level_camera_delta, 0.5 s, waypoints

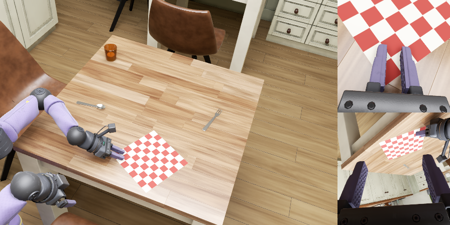R -211 846 501, 26 85 45, -60 -22 77, 68. L -89 1042 779, 84 55 2, 3 1 -100, 16. Camera 1056, 6 72 69, 100 -8 0

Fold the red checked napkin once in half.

R503501500500500500500 L502502500500500500500
